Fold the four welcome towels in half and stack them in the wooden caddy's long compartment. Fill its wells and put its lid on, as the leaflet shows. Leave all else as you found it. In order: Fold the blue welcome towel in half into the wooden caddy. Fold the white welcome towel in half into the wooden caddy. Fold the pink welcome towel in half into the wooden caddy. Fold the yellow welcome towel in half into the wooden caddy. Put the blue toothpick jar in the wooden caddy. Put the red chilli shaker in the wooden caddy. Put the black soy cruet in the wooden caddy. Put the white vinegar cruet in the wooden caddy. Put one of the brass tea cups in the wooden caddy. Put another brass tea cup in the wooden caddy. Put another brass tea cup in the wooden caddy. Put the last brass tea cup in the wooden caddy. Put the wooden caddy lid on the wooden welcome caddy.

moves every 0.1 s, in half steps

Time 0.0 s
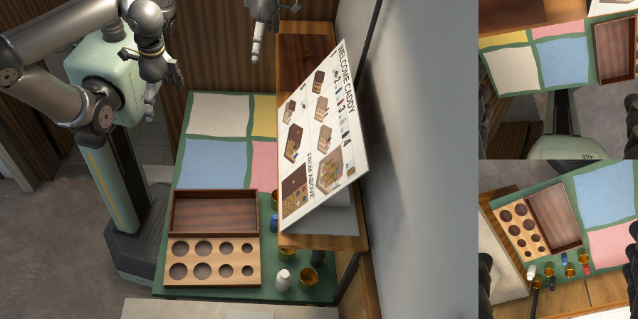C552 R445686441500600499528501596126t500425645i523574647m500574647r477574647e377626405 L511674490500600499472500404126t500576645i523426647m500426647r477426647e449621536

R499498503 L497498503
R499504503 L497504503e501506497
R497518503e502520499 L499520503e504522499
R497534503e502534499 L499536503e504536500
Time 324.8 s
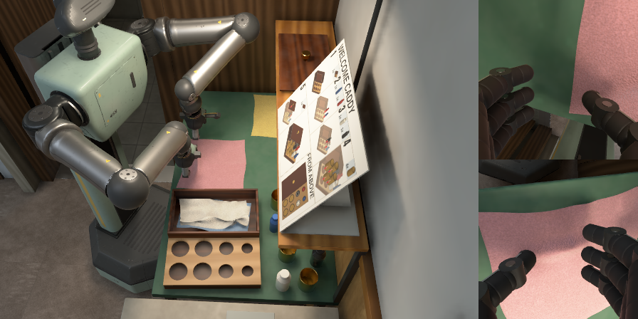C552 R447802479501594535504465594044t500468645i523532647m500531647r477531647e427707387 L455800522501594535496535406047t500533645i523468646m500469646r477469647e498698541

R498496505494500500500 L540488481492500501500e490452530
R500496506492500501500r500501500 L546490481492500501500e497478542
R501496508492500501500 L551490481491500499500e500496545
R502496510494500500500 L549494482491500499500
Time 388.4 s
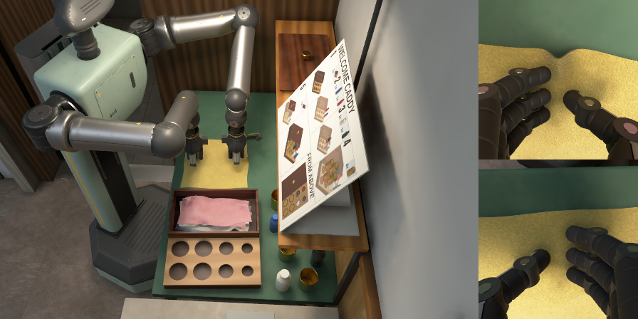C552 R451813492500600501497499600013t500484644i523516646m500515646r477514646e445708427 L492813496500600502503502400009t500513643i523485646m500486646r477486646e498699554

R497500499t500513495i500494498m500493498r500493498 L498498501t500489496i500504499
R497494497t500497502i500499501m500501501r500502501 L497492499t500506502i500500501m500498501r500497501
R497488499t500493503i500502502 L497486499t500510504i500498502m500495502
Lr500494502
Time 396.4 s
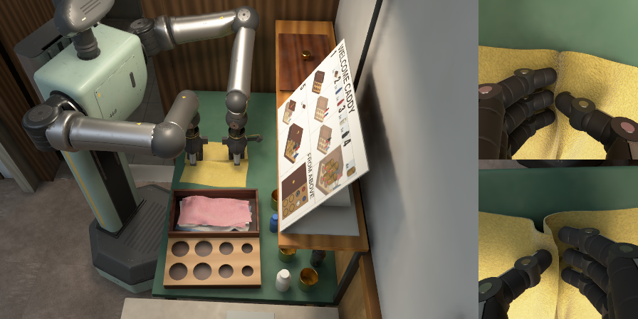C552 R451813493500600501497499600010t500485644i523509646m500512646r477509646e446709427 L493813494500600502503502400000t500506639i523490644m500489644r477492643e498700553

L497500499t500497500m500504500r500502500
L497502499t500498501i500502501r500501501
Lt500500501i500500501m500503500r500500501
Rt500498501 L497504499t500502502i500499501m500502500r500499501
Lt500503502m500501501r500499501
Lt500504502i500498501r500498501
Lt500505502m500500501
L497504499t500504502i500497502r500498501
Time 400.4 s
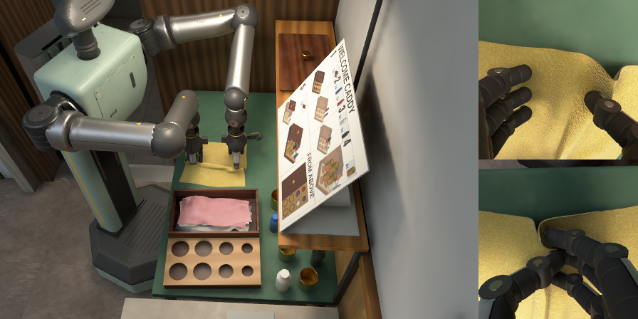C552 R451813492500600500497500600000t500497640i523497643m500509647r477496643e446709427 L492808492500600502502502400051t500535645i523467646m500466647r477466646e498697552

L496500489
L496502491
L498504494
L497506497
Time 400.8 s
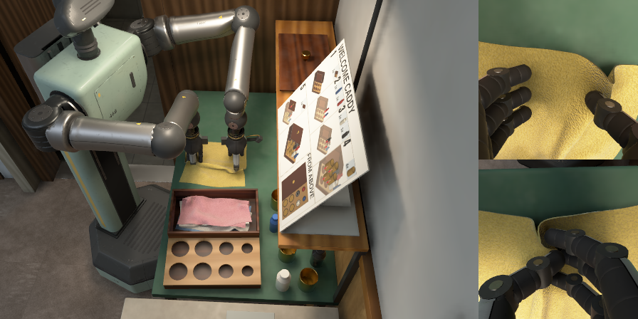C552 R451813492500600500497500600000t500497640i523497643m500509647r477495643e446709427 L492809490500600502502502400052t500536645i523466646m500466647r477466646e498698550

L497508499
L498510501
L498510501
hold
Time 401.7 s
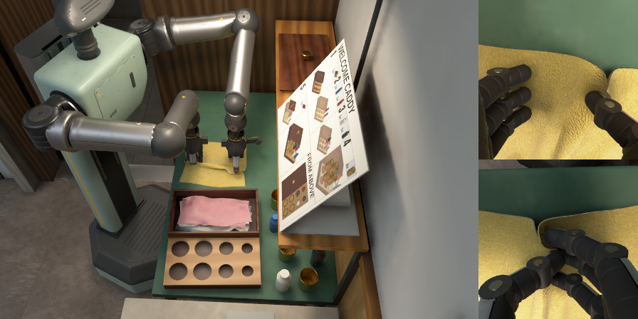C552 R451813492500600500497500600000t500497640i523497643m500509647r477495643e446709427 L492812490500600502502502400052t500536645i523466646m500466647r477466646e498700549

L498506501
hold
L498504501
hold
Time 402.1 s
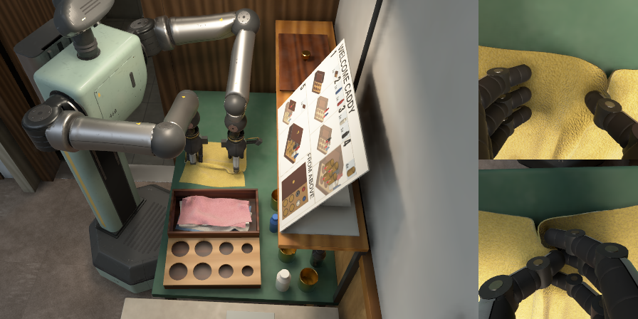C552 R451813492500600500497500600000t500497640i523497643m500509647r477495643e446709427 L492813490500600502502502400051t500535645i523466646m500466647r477466646e498700550

L498504501t500501500
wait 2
L498496501500500500500t500502500i500499500
L498494501i500499501
L497496499502500499500t500501500
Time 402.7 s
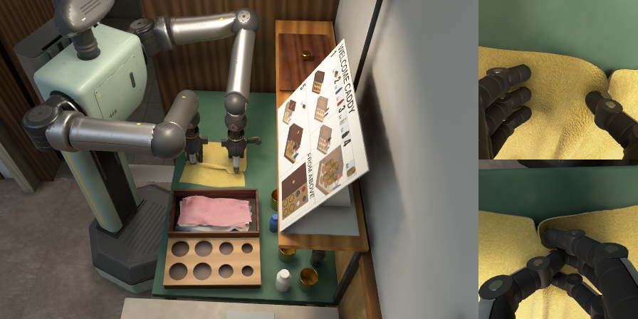C552 R451813492500600500497500600000t500497640i523497643m500509647r477495643e446709427 L492812491500600501502501400052t500536645i523466646m500466647r477466646e498700550

L497496499
hold
hold
L497498497500502500500t500499500i500502499m500502500r500501500
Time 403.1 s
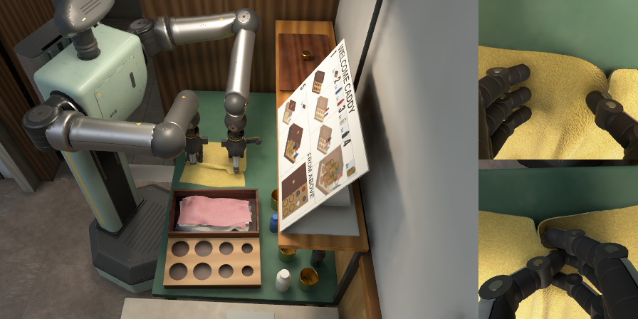C552 R451813492500600500497500600000t500497640i523497643m500509647r477495643e446709427 L492812490500600502502502400053t500536645i523465647m500466647r477466646e498700550

L497496493500504500500t500495500i500506499m500505500r500505500
L496496491500504500500
L497496493500504500500i500505500m500505500
L496496491500504500500t500495500i500504500m500504500r500504500
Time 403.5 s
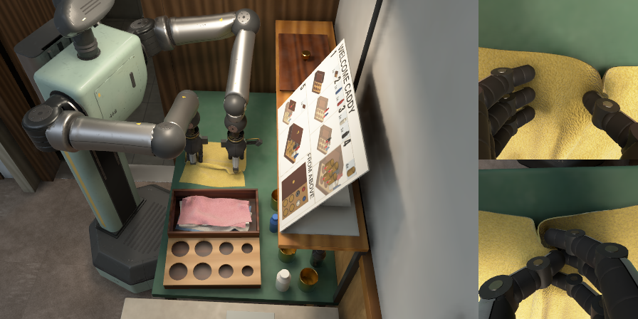C552 R451813492500600500497500600000t500497640i523497643m500509647r477495643e446709427 L492812489500600502499502400045t500533645i523470646m500470647r477470646e498700548

L496496489500504500500t500498500i500500501m500501500r500501500
L496498489t500492499i500503500m500504500r500504500
L496500489t500498500i500501500m500501500r500501500
L495502491t500495500i500503500m500503500r500502500
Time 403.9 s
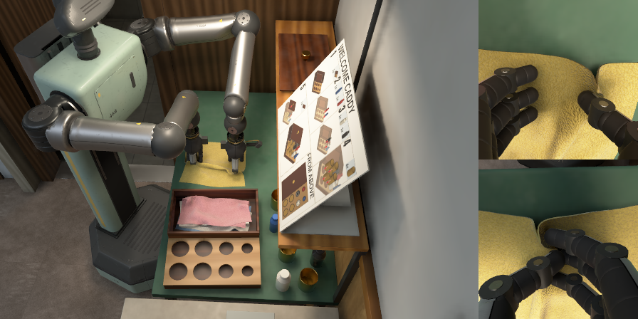C552 R451813492500600500497500600000t500497640i523497643m500509647r477495643e446709427 L492812487500600502497502400036t500528644i523472647m500474647r477473646e498700546

L496502495t500501500i500501500m500499500
Lt500502501
Lm500499500
L497500499
Lr500499500
Lt500502500
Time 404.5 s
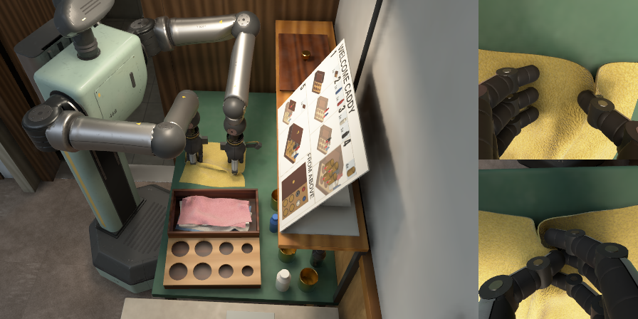C552 R451813492500600500497500600000t500497640i523497643m500509647r477495643e446709427 L491812486500600502498502400038t500529645i523473647m500473647r477473646e498700545

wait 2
L498502501
L498504501
L497504499
L497504499
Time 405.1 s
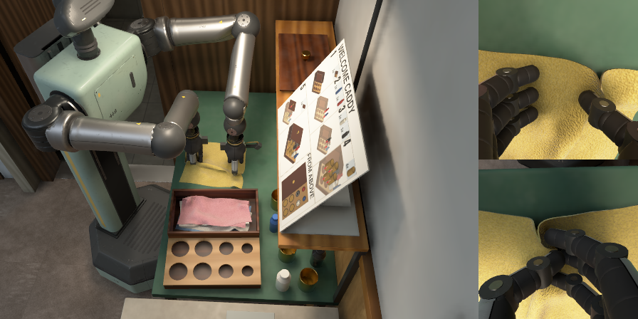C552 R451813492500600500497500600000t500497640i523497643m500509647r477495643e446709427 L491813486500600502497502400038t500529645i523473647m500473647r477473646e498701546

hold
Lt500500501
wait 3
L498506501t500499500i500502500m500502500r500501500
L498504501t500495500i500505500m500505500r500504500
Lt500491500i500509500m500508500r500508500
Lt500488500i500512500m500511500r500511500
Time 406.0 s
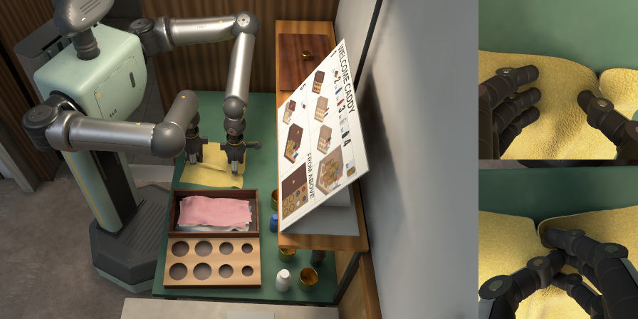C552 R451813492500600500497500600000t500497640i523497643m500509647r477495643e446709427 L491813486500600502497502400033t500527645i523473647m500477647r477476646e499701546

Lt500500499i500513499m500505500r500510500
Lt500502499i500507499m500505500r500504500
Lt500497499i500502499m500501500r500499500
Lt500489498i500503499m500503499r500501499
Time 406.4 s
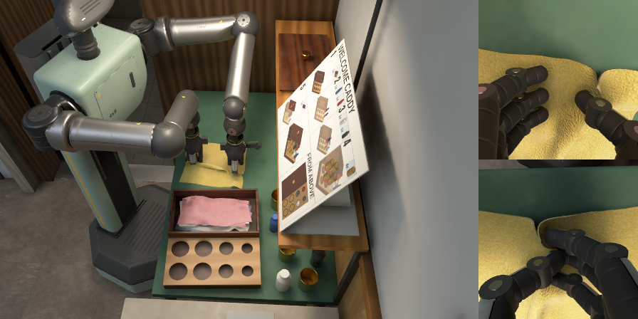C552 R451813492500600500497500600000t500497640i523497643m500509647r477495643e446709427 L491813486500600502498502400024t500526645i523481647m500484647r477484646e498701546

Lt500482495i500507498m500506498r500505498
L498502501t500479493i500510497m500509497r500508497
hold
L497502499t500490496i500508498m500506498r500506499
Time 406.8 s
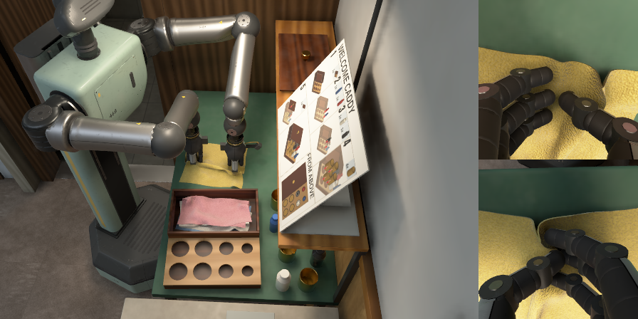C552 R451813492500600500497500600000t500497640i523497643m500509647r477495643e446709427 L492813486500600502498502400000t500507640i523487645m500491644r477489644e499701545

L497502499t500494498i500506499m500504499r500505499
R497498499 L497498499t500510506i500498502m500495502r500496503
Lt500506504m500498501r500496502
Lt500499501i500502500m500503500r500499501
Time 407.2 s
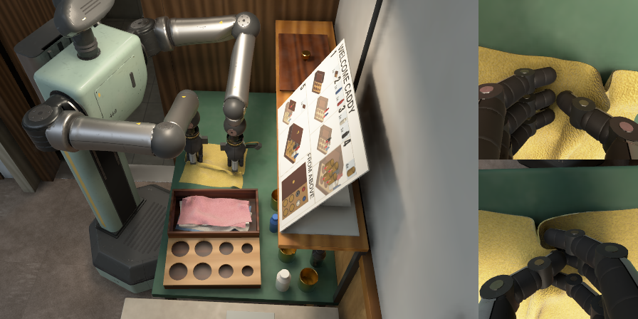C552 R451813492500600500497500600000t500499640i523497643m500509647r477495643e445708427 L492813486500600502498502400003t500510642i523489645m500489645r477489645e499701545

Rm500487495 Lt500489495i500505498m500507498r500505498
Rt500506497 Li500506498m500507498r500506498
Ri500499500 Lt500509504i500497502m500494502r500496502
Li500494503
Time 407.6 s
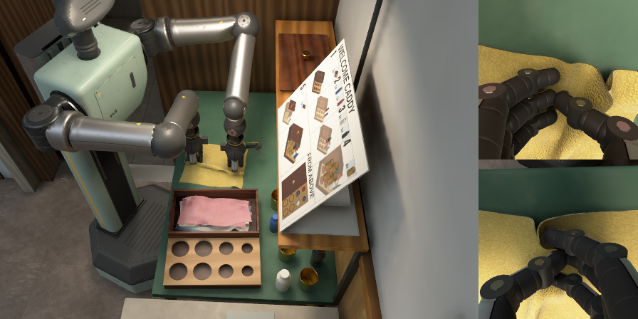C552 R451813492500600500497500600000t500499640i523496643m500509648r477495642e445709427 L492813486500600502498502400000t500505641i523492644m500491645r477493644e499701545

L497496499t500510504i500492503m500493502
Ri500499499r500499500 L498494501t500506502i500493503m500494502r500496501
Rt500507497 L498490501t500504501i500494502m500497501
Lm500500499
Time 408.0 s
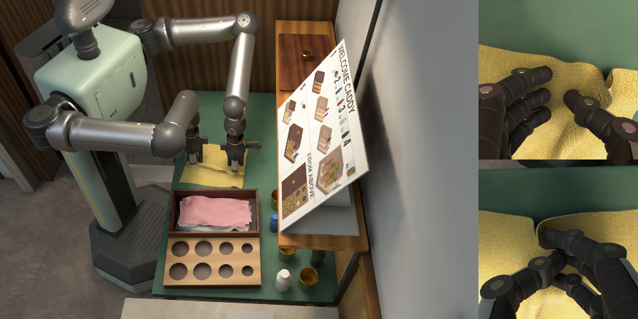C552 R451813492500600501497500600000t500499640i523496643m500509648r477494643e445709427 L492812486500600502498502400012t500515645i523484648m500485647r477487647e498700546

Ri500499500 Lt500501500i500500499m500501499
Li500502499m500501500
Rm500486494 Li500503499
Rr500499500 L498498501t500502500i500499499m500498500r500497500
L497496503500502500500t500506500i500495500m500495500r500494500
L498494507500504500500t500509500i500491500m500491500r500491500
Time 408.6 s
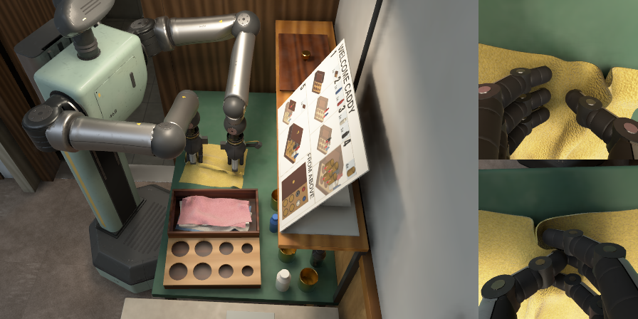C552 R451813492500600500497500600000t500500640i523496643m500509648r477494643e445708427 L492811487500600502497502400015t500517645i523484646m500484646r477484647e498700546

Rt500507497i500498500 L499494509500504500500t500511500i500489500m500489500r500489500
L499494509500504500500t500512500i500488500m500488500r500488500
L499494509499504498500t500513500i500488500m500488500r500488500
Rm500485494 L500496506499504498500t500513500i500488500m500488500r500488500
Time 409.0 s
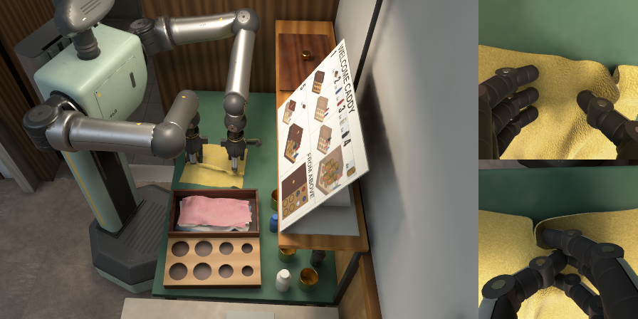C552 R451813492500600500497500600000t500500640i523495643m500509648r477493643e445708427 L492811489500600502494502400040t500529645i523471647m500472647r477471647e498699548

Rt500508496i500499499r500499499 L500496506500506500500t500513500i500488500m500488500r500488500
L499498509t500510500m500491500r500491500
L500498511
Rr500499500 L500498511
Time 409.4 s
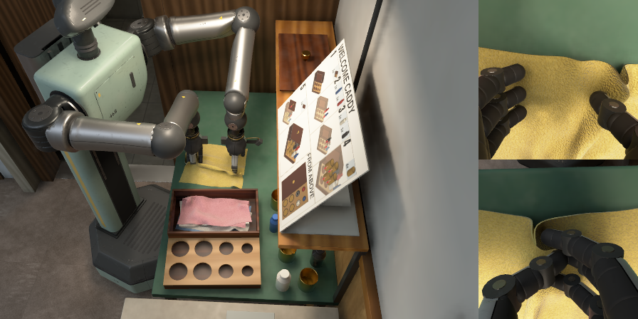C552 R451813492500600501497500600000t500500640i523494643m500509648r477493642e445708427 L492810491500600502491502400063t500541645i523460647m500460647r477460647e498699551

L500498511502502499500
L499500509
L498500507
L498502505
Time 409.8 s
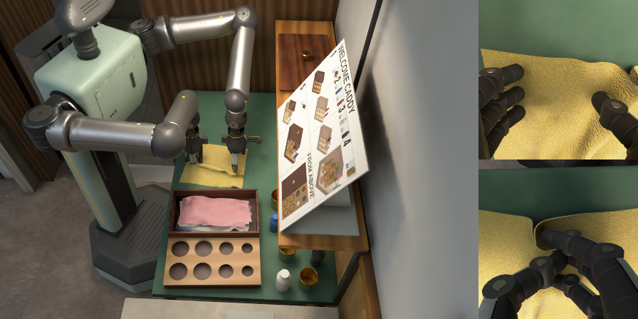C552 R451813492500600501497499600000t500500640i523494643m500509648r477492642e445708427 L492811493500600503490503401065t500542645i523459647m500460647r477460647e498699552

L498504501
L497506499
L497504499
hold
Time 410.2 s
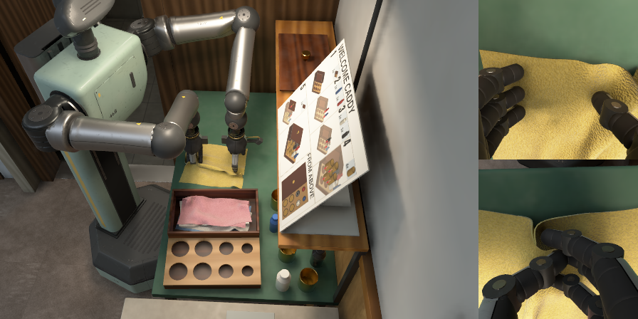C552 R451813492500600501497500600000t500500640i523494643m500509648r477492642e445708427 L493812493500600503490503401065t500542645i523459647m500460647r477459647e498699552

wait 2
L498500501
L498502501
L497502499
L497502499
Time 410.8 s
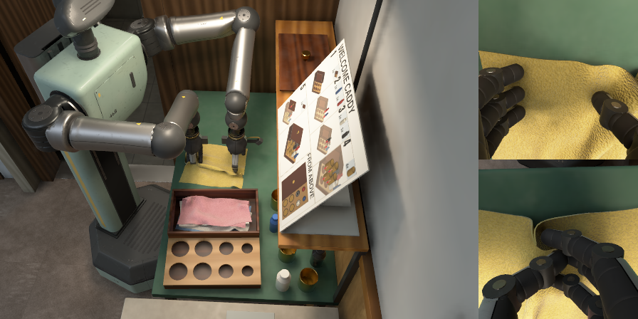C552 R451813492500600500497500600000t500500640i523494643m500509648r477492642e445708427 L493812493500600503490503401065t500542645i523459647m500460647r477459647e498700552

L497502499
L497502499
L498504501
hold
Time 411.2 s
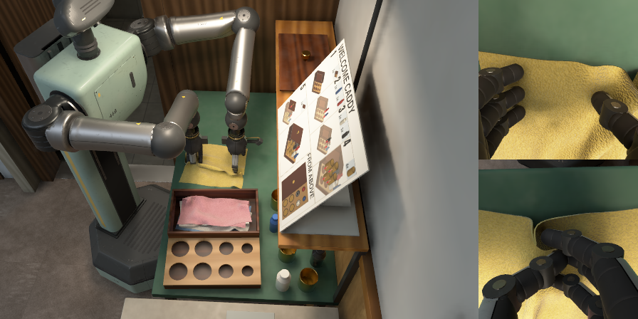C552 R451813492500600500497500600000t500500640i523494643m500509648r477492642e445708427 L493813493500600502490502400065t500542645i523459647m500460647r477459647e498700552

hold
Lt500501500
L496502501500498500500
L497502503
L496502508502496499500t500501500i500499500
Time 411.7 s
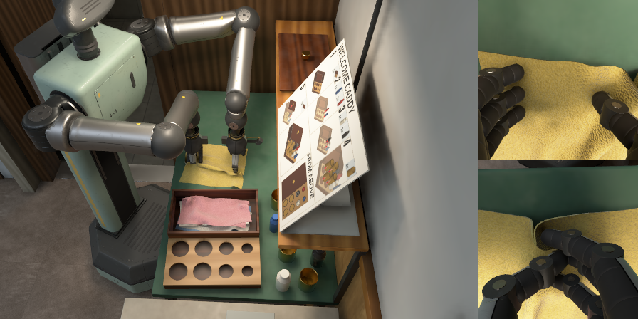C552 R451813492500600501497499600000t500500640i523494643m500509648r477492642e445708427 L493813493500600502491502400065t500543645i523460646m500460647r477460647e498700553

L497502514502492499500m500499500
L496502518500490500500r500499500
L497502520500490500500
L498502522500488500500i500497500
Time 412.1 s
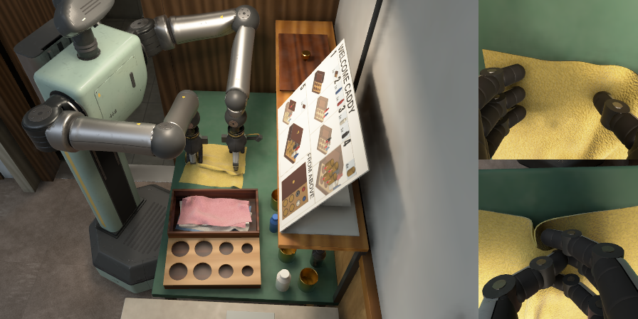C552 R451813492500600501497499600000t500500640i523494643m500509648r477492642e445708427 L492813496500600502498502400066t500544645i523461646m500460647r477460646e498701555

L496502523500488500500t500499500i500497501m500498500r500498500
L496502523500490500500
L496502523501490502500i500496501r500497500
L495502521501488502500
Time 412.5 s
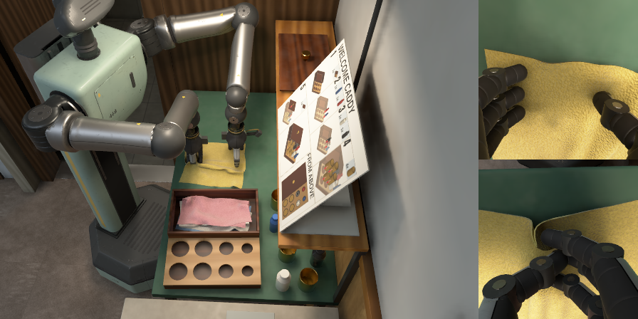C552 R451813492500600501497499600000t500500640i523494643m500509648r477492642e445708427 L492813501500600502506502400066t500543645i523463646m500459646r477459646e498701560

L495502521500488500500m500498500
L495502521500490500500i500493500m500499500r500500501
L496502518500490500500i500492500r500501500
Ri500499500 L497502516500492500500i500491500
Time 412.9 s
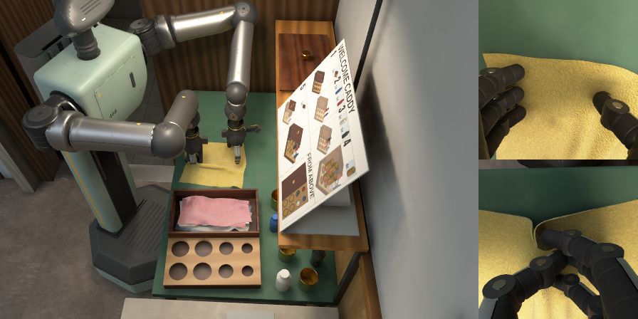C552 R451813492500600501497499600000t500500640i523494643m500509648r477492642e445708427 L492813504500600502513502401067t500543645i523459646m500459646r477461646e497701564

L496502512500494500500
L496502508t500499500r500497500
Li500496501
hold
Lt500498500i500497501r500497501
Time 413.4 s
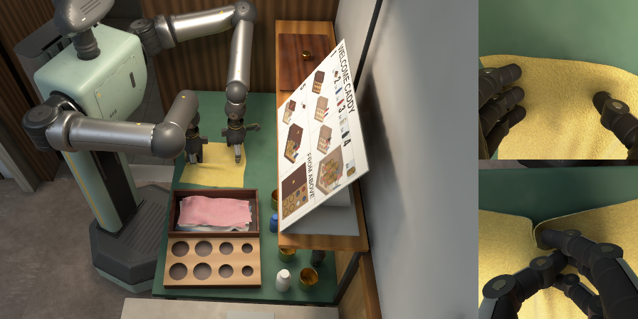C552 R451813492500600501497499600000t500500640i523494643m500509648r477493643e445708427 L492813505500600502515502401067t500543645i523458647m500459646r477460646e497701565

Lr500497501
Lm500499501
Li500497500
L497498499m500501500
L498494501i500498500
L499488503
